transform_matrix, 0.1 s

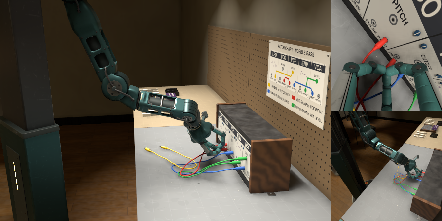R 512 -248 51, 58 -37 -72, -26 -93 27, 1, tips 0 -10 137, 5 3 134, -9 5 137. Base. Camera -482 -1096 576, 62 73 -27, 76 -65 -2
matrix: 0.771 -0.255 0.583 0.512 -0.030 -0.930 -0.367 -0.248 0.636 0.265 -0.724 0.051; gripper: 0.001; thumb: 0.000 -0.010 0.137; index: 0.005 0.003 0.134; middle: -0.009 0.005 0.137
base: 0.000 0.000 0.000

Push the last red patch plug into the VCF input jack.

matrix: 0.771 -0.256 0.583 0.517 -0.031 -0.930 -0.367 -0.251 0.636 0.265 -0.725 0.051; gripper: 0.000; thumb: 0.000 -0.005 0.133; index: 0.002 0.001 0.133; middle: -0.003 0.001 0.132
